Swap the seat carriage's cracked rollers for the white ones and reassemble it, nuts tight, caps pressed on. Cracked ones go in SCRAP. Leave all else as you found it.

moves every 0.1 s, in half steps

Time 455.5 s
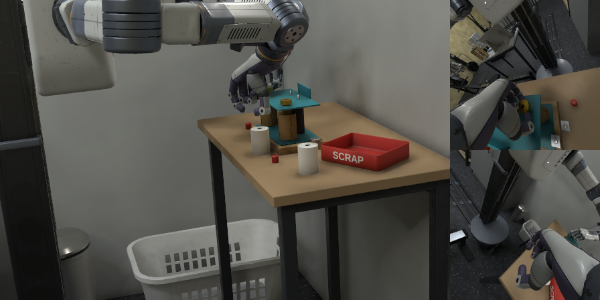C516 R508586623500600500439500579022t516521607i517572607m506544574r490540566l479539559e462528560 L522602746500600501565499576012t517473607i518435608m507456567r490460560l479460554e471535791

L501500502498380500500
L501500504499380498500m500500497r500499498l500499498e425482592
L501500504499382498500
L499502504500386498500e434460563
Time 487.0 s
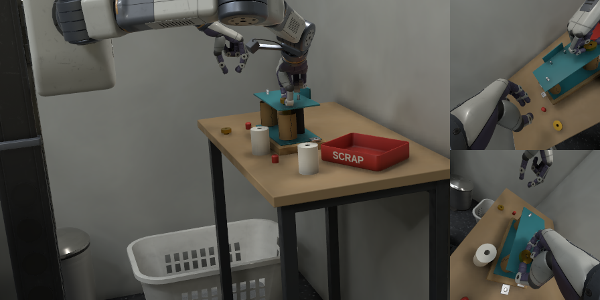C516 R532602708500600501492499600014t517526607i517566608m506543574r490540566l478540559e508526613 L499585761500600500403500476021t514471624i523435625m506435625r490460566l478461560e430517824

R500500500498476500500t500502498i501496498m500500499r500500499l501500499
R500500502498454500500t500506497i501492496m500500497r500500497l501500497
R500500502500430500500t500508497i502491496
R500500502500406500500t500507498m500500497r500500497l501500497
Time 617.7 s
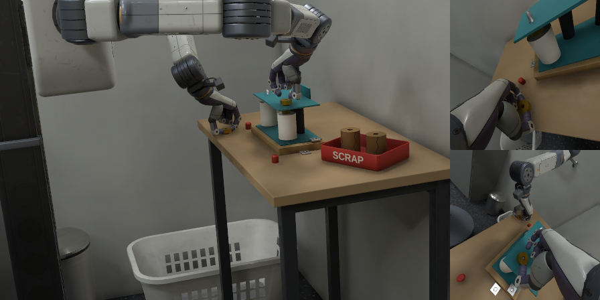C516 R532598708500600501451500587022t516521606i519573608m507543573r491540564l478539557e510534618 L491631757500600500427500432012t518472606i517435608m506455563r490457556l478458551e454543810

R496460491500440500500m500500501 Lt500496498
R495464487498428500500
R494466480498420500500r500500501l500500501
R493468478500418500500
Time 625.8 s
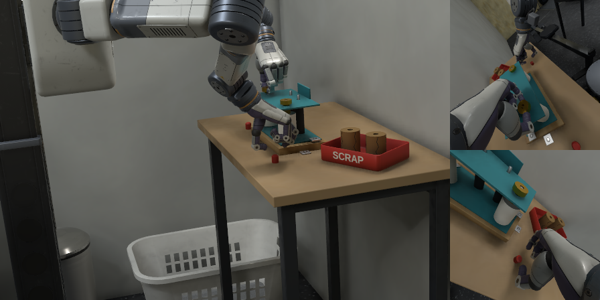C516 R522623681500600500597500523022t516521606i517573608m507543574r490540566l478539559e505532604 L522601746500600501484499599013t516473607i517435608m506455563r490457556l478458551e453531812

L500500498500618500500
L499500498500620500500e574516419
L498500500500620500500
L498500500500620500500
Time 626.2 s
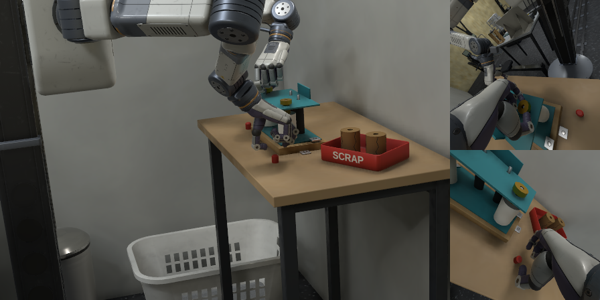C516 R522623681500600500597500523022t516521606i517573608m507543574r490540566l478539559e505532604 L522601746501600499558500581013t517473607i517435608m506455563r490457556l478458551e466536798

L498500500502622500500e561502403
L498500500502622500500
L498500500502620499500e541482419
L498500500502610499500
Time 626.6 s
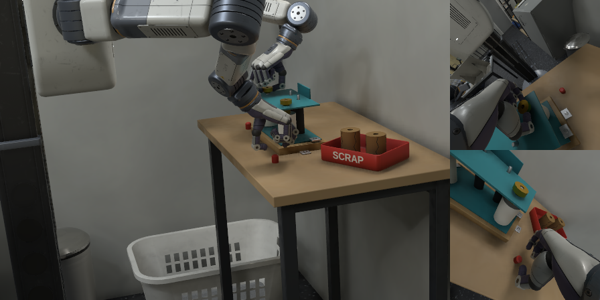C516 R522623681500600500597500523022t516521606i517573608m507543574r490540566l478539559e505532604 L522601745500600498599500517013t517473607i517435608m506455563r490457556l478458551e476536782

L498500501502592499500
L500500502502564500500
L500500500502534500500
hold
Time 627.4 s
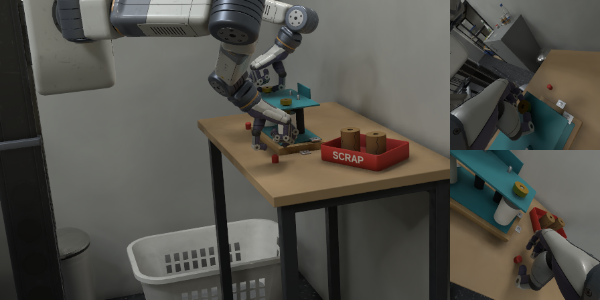C516 R522623681500600500597500523022t516521606i517573608m507543574r490540566l478539559e505532604 L521601746500600500598500480013t517473607i517435608m506455563r490457556l478458551e479534776

L500500500500480500500t500501500i500499500
L500500500500444500500t500503500i500497500e491506521
L500502500500408500500t499505500i499496500
L501502502500382500500e471512565
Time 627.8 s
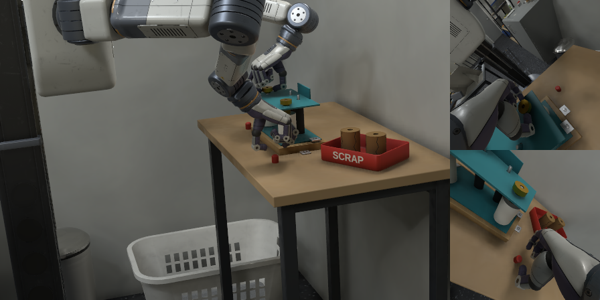C516 R522623681500600500597500523022t516521606i517573608m507543574r490540566l478539559e505532604 L522602745500600500598500521019t516477607i517431608m506455563r490457556l478458551e478535779

L501500502500374500500t500501500i500497500m500501502r500501502l500501501
L503498503500374500500i500499499m500501506l500501503e448502593
L501498502498374500500r500502506l501502506
L501500502498374500500m500500506r500501504e428488600
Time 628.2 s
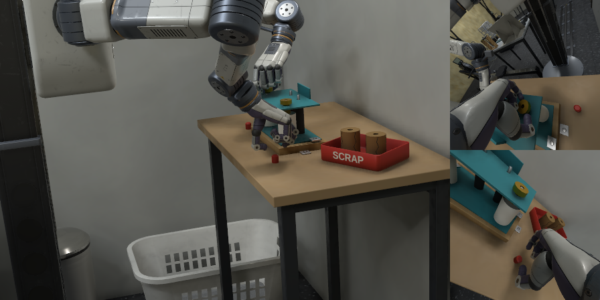C516 R522623681500600500597500523022t516521606i517573608m507543574r490540566l478539559e505533603 L522602746500600501551499586019t517477607i517430608m506456568r490459561l478460555e469537795

L501500502498374500500m500500506l500500502
L501498502500376498500r500500502l500500502
L500498502500378498500l501501502e429460568
L498498501499396498500m500500501r500500502l501501503
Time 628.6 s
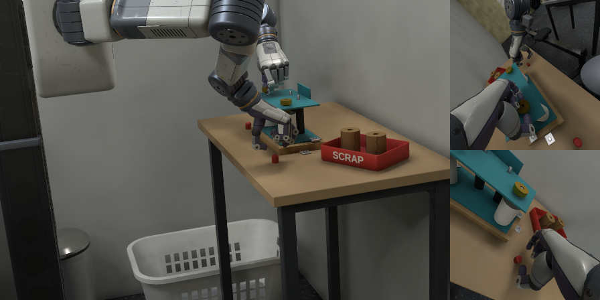C516 R522623681500600500597500523022t516521606i517573608m507543574r490540566l478539559e505532603 L522602746500600502474498597019t517477607i517430608m506456574r490459563l479461558e455532810

L498498500499414498500r500500502e468438523
L500502500499428498500r500500502e487426503
L502500500500434500500
L500500502498440500500
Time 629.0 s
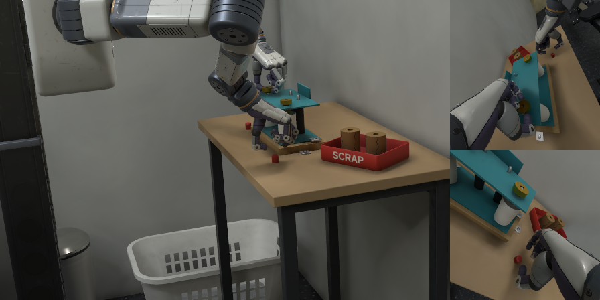C516 R522623681500600500597500523022t516521606i517573608m507543574r490540566l478539559e505532604 L522602746500600501433499574019t517477607i517430608m506456574r490459565l479462560e451519812

L498498500500446500500e507436477
L496498499500448500500e502474490
L498500500500450500500e493518511
L500502502500444500500e491554522
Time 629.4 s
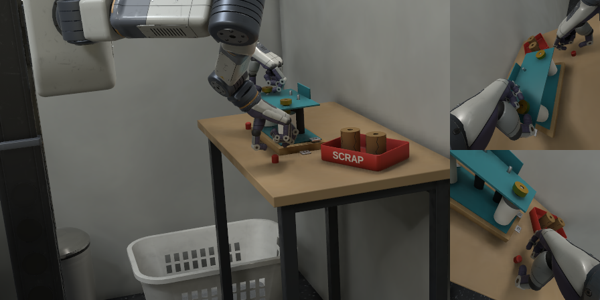C516 R522623681500600500597500523022t516521606i517573608m507543574r490540566l478539559e505532604 L522602746500600501412499548019t517477607i517430608m506456574r490459566l479462560e452512810

L501502502500426500500
L501498502500406500500
L502496500500388498500
L500498498500380498500e559528450
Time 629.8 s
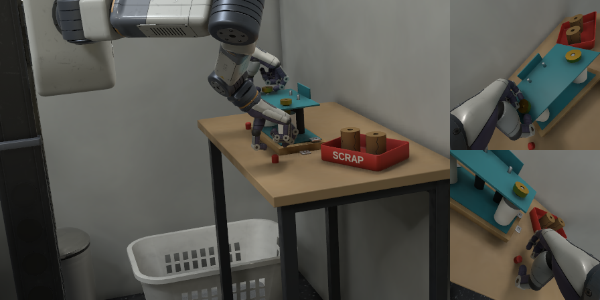C516 R522623681500600500597500523022t516521606i517573608m507543574r490540566l478539559e505532604 L522602747499600500400499498019t517477607i517430608m506456574r490459566l479462560e454522811

L499500498500374498500
L498500500500374500500e574520421
L498500500502374500500
L499502498501374502500e563524416
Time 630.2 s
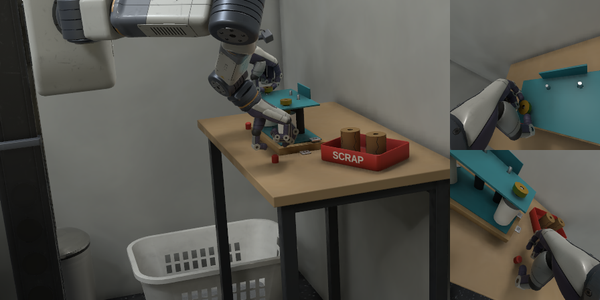C516 R522623681500600500597500523022t516521606i517573608m507543574r490540566l478539559e505532604 L522601747501600500441500419019t517477607i517430608m506456574r490459566l479462560e467527798

L497504495501374502500e554526418
Re500502500 L497502495501374502500e549492413
L497500495501374502500e542480415
L501498496500376500500e530488433
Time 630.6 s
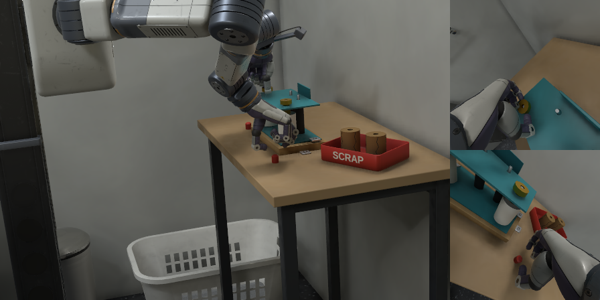C516 R522623681500600500597500523022t516521606i517573608m507543574r490540566l478539559e505532604 L521602746500600500519500402019t517477607i517430608m506456574r490459566l479462560e476528782

L501498496500400502500e520494451
L499502498500434502500e516456448
L498500500500458502500e511410435
L500498500500470498500e507412436
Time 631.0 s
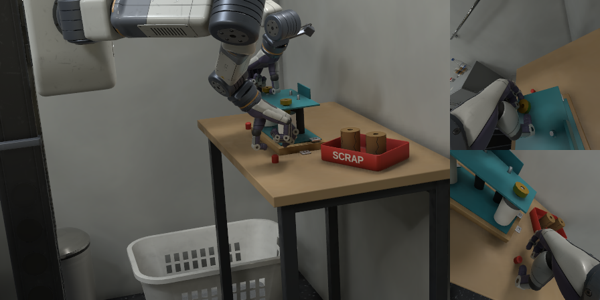C516 R522623681500600500597500523022t516521606i517573608m507543574r490540566l478539559e505532604 L521602746499600500559500419019t517477607i517430608m506456574r490459566l479462560e480520772

L502496500
hold
hold
hold
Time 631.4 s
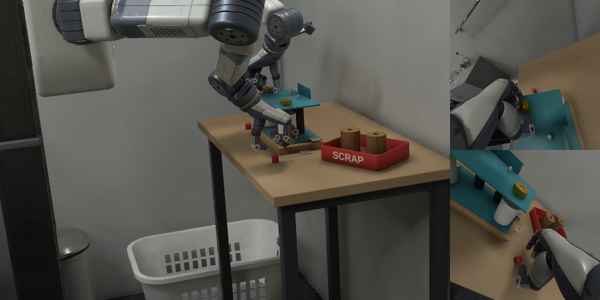C516 R522623681500600500597500523022t516521606i517573608m507543574r490540566l478539559e505532604 L521602746500600500563500422019t517477607i517430608m506456574r490459566l479461560e480514767

Lt501495499i501505500
L499500498500504500500
L498500500500510500500i500505500e500506508
L500500502500520500500t500502500i499500500e499508514
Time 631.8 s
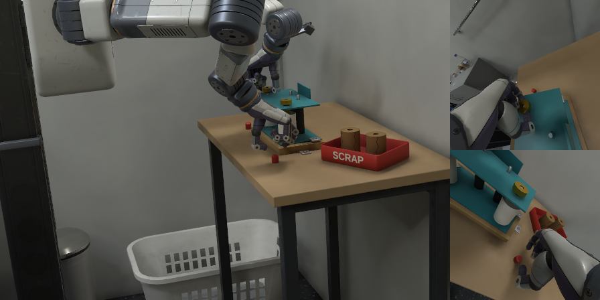C516 R522623681500600500597500523022t516521606i517573608m507543574r490540566l478539559e505532604 L521602746500600500560500420014t518474606i517434608m506456574r490459566l479462560e480514767

L500500502500540500500t499499499i500503498m500500499l500499499
L500500502500562500500t499494498i501506497m500500497r500500497l501500498e492496525
L500500500500588500500t500491497i501508496l501500497e485502548
L500500502500606500500i501508497m500500497r500500497l501499497e477514571
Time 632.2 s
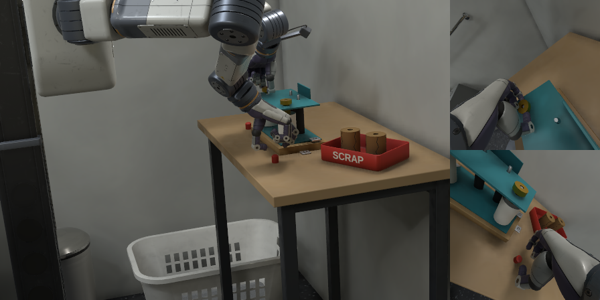C516 R522623681500600500597500523022t516521606i517573608m507543574r490540566l478539559e505532604 L521602746500600500520500402012t517473606i518435607m506456571r490459563l479461557e478515773

L500500502500616500500t501491497i502509497m500500497r500500497l501499497
L501498502500618500500m500500497
L502498500500618500500m500500497r500500497l500500498
L502500500500618500500m500500497l500500498e453468571
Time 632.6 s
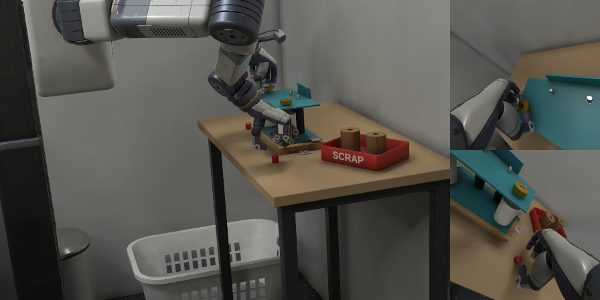C516 R522623681500600500597500523022t516521606i517573608m507543574r490540566l478539559e505532604 L521602746499600500445500416012t518472606i518435607m506456567r490459560l479460554e472513785

L502500500500618500500t500492497m500500497r500499497l500500498e446488582
L502500500500618500500
L502500500498620500500i501510496m500499497r500499498l500499499e428528598
L502500500498618500500
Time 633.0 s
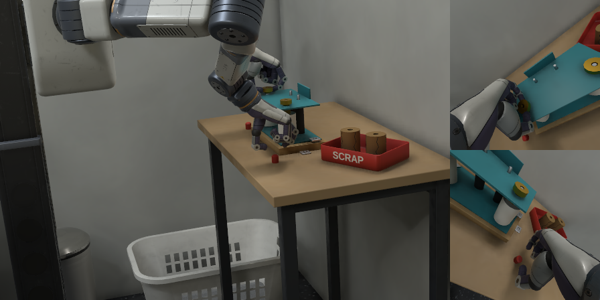C516 R522623681500600500597500523022t516521606i517573608m507543574r490540566l478539559e505532604 L522602747499600500402499479012t517472606i518435607m506456564r490458557l479460552e461512801

L502500499498614500500
L500500498500606500500r500499499l500499499
L500500498500588500500e486458499
L500500498498566500500
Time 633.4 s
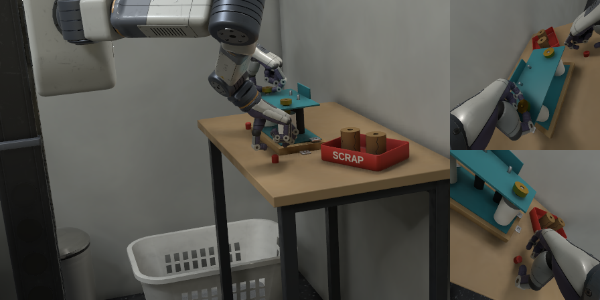C516 R522623681500600500597500523022t516521606i517573608m507543574r490540566l478539559e505532604 L522602747499600501407499537012t517472606i517434607m506455563r490458556l478459551e453510809

L500500498498548500500e507460477
L500500498500540500500e504486491
L500500498500538498500
L500500498500540500500e486562536
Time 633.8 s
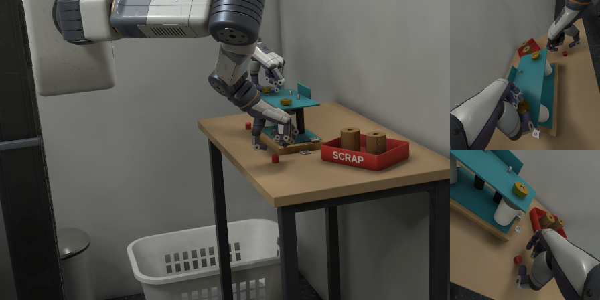C516 R522623681500600500597500523022t516521606i517573608m507543574r490540566l478539559e505532604 L522602746500600500424500565012t517472606i517435607m506455563r490458556l478458551e454506807

L500500498500550500500e479604548
L500500498500562500500e482624541
L500500498500572500500e493622523
L500500498500582500500
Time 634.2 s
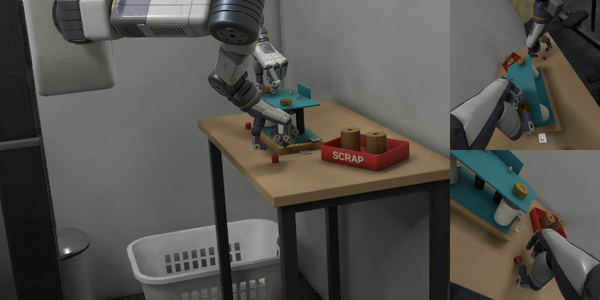C516 R522623681500600500597500523022t516521606i517573608m507543574r490540566l478539559e505532604 L522602746500600500455500589012t517472606i517435608m506455563r490458556l478458551e450527814

L500500498500596500500
L499500496500610500500
L499500496500618500500
L499500498500618500500e574520421
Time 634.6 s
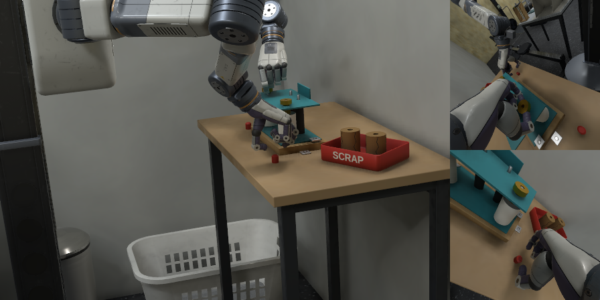C516 R522623681500600500597500523022t516521606i517573608m507543574r490540566l478539559e505532604 L522602746500600500524500597012t517472606i517435608m506455563r490458556l478458551e459538806

L499500498500620500500
L497500497502620499500e571492406
L497500497502620499500e563480404
L496500499502620499500
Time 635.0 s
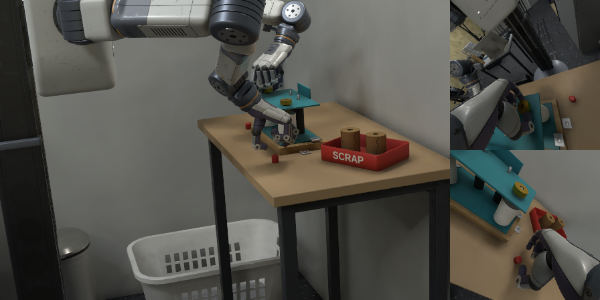C516 R522623681500600500597500523022t516521606i517573608m507543574r490540566l478539559e505532604 L522602745501600499579500561012t517473606i518435607m506455563r490458556l478458551e472538790

L496500499502622500500
L496500499504612501500e529486435
L498500500504590499500
L498500501504562499500
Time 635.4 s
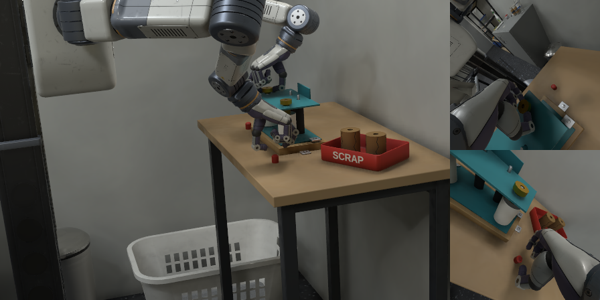C516 R522623681500600500597500523022t516521606i517573608m507543574r490540566l478539559e505532604 L521602745499600498599500489012t518473607i518435607m506455563r490458556l478458551e478536777

L500500502502534499500
L500500502
hold
hold
L500500500502490499500t500495498i501505498
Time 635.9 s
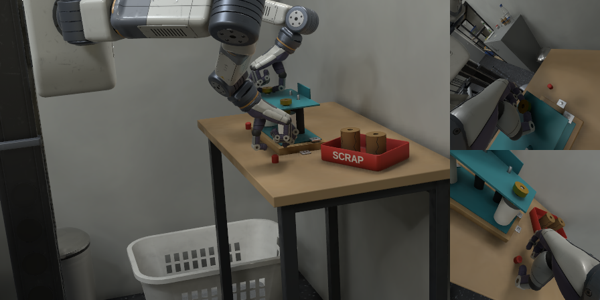C516 R522623681500600500597500523022t516521606i517573608m507543574r490540566l478539559e505532604 L521602745499600498598501480012t518473607i518435607m506455563r490458556l478458551e479535776

L500500500502476499500t500499500i500501500
L500500500502440499500t500502500i500498500e494502519
L501500502502404499500t499504500i499496500
L503502505504380499500t499504500
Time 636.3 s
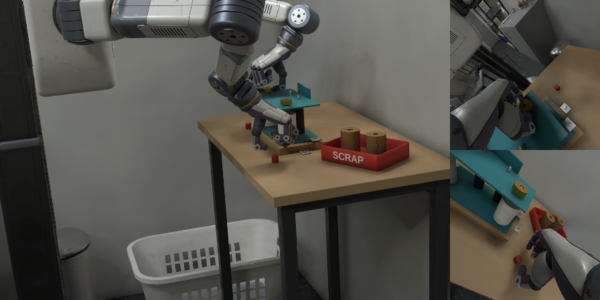C516 R522623681500600500597500523022t516521606i517573608m507543574r490540566l478539559e505532604 L521602745499600499599501513016t518475607i517433608m506455563r490458556l478458551e477536779

L503502507502372499500e457510587
L503502507502372499500
L503498505502372499500t500501499e433494604
L501498502500374498500t500500499i500499500m500501504r500501502l500500502
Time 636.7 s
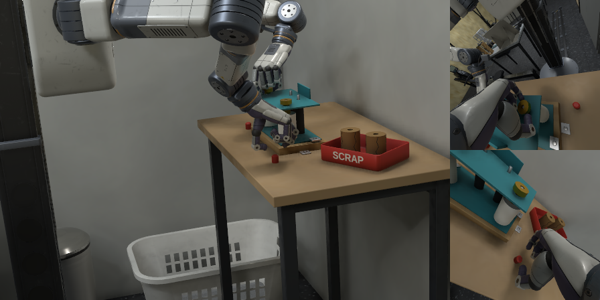C516 R522623681500600500597500523022t516521606i517573608m507543574r490540566l478539559e505532604 L522602745500600500559500581020t517478607i517431608m506455563r490458556l478458551e468538796

L503498505500372498500t500499500m500502507r500502506l500501503e421484595
L501500504500372500500m500501507
L501500504500378500500m500500506l501503504e431456568
L500500502499396498500t499500500m500499504r500499503l501502503e448444546
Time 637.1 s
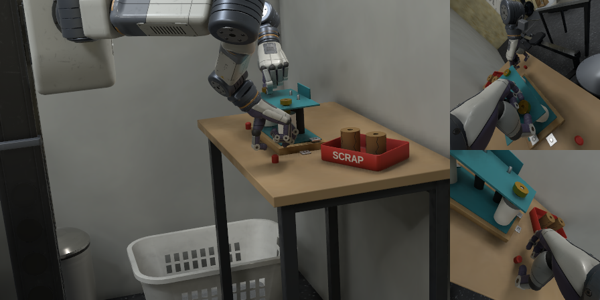C516 R522623681500600500597500523022t516521606i517573608m507543574r490540566l478539559e505532604 L522602746499600501482499598019t518477607i517430608m506457571r490460562l478460555e454534811

L500498502499416498500r500500502l500500502
L500498500500428498500m500500502r500500502l500500502e484432509
L500502502500432500500r500500502e500422490
L500500500500438500500r500500502l501500502e503428486
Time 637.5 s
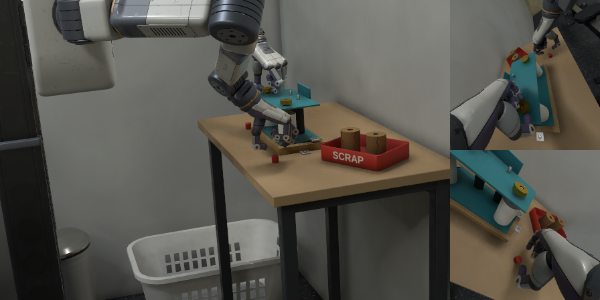C516 R522623681500600500597500523022t516521606i517573608m507543574r490540566l478539559e505532604 L522602746500600501435499576019t517477607i517430608m506457574r490459565l478461558e451521813

L498500500498442500500e499462494
L496498499500444500500l500500501e495504505
L498500501500444500500l500500501e491538514
L500500502500432500500e495562513
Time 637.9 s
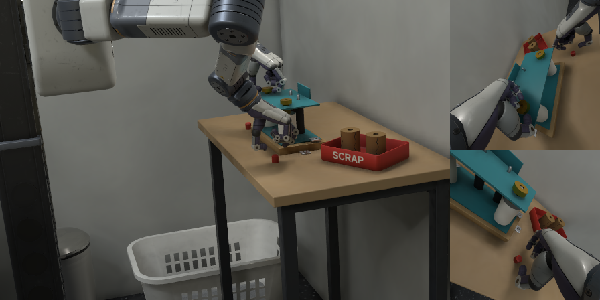C516 R522623681500600500597500523022t516521606i517573608m507543574r490540566l478539559e505532604 L521602746499600501412499548019t517477607i517430608m506457574r490459566l479461559e450519813

L501500502500412500500
L502498500500398498500
L502500500500386498500e553528457
L500500498500380498500
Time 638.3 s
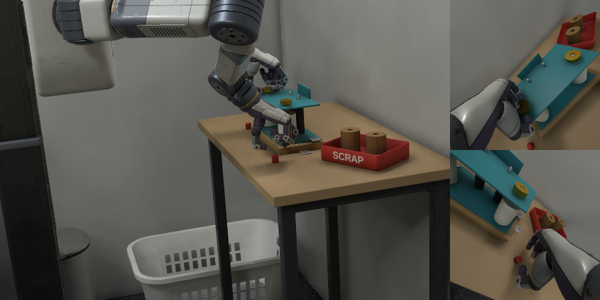C516 R522623681500600500597500523022t516521606i517573608m507543574r490540566l478539559e505532604 L522602747499600500401499488019t517477607i517430608m506457574r490459566l479461560e454528811

L499500498502374500500e577518423
L498500500502374500500
L498500500501374502500e570522411
L497502497501374502500e561520412
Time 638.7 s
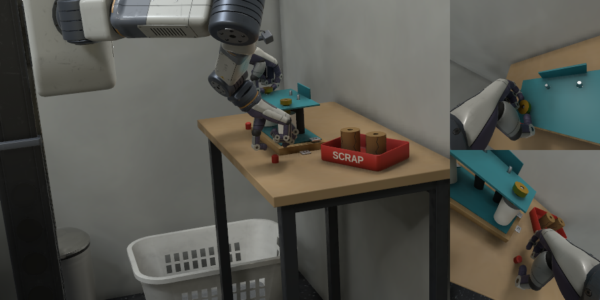C516 R522623681500600500597500523022t516521606i517573608m507543574r490540566l478539559e505532604 L521602747500600499441500419019t517477607i517430608m506457574r490459566l479461560e467533797

L497502495501374502500e558484411
Re502498500 L497502495501374502500e550460409
L500498498502374500500e539468421
L500498498500386502500e527482438
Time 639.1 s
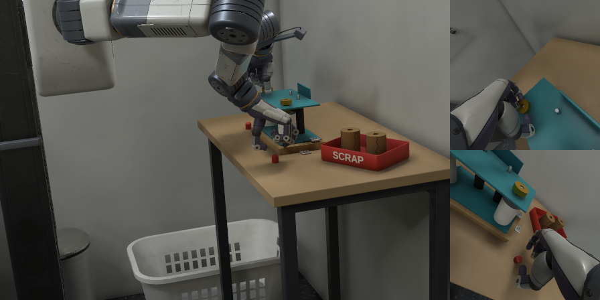C516 R522623681500600500597500523022t516521606i517573608m507543574r490540566l478539559e505532604 L521602746500600500519500402019t517477607i517430608m506457574r490459566l479461560e477529781

L499500496500418502500e518466449
L499502498500446502500e514422438
L500498498500462500500e510404428
L502496500500476498500e504430448
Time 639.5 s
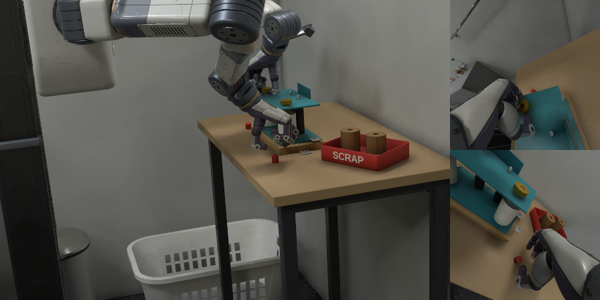C516 R522623681500600500597500523022t516521606i517573608m507543574r490540566l478539559e505532604 L521602746499600500559500420019t517477607i517430608m506457574r490459566l479461560e480518770

L502496500
hold
hold
hold
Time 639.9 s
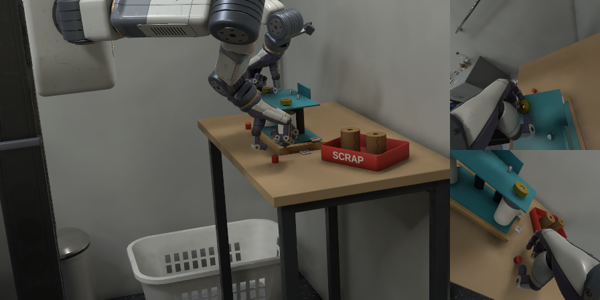C516 R522623681500600500597500523022t516521606i517573608m507543574r490540566l478539559e505532604 L521602746500600500563500422019t517477607i517430608m506457574r490459566l479461560e480514767

L499500498500502500500t501495500i501505500
L499500498500506500500e498504508
L500500500500510500500i501505500e497506512
L500502502500518500500t500501499i500501499e499510514
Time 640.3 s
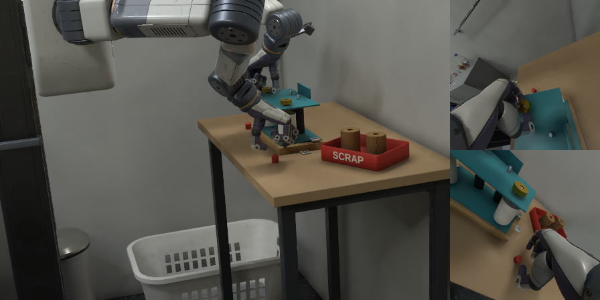C516 R522623681500600500597500523022t516521606i517573608m507543574r490540566l478539559e505532604 L521602746500600500561500420013t517473607i518433608m506457574r490459566l479461560e480515768

L500502502500538502500t499499498i500504498m500500499r500500499l500500499
L500502502500562502500t500494498i501507497m500500497r500500497l500500497e492498527
L500500502500588500500t500491497i501509496l501500497e485500546
L500500502500606500500m500500497r500500497l501499497e478512569
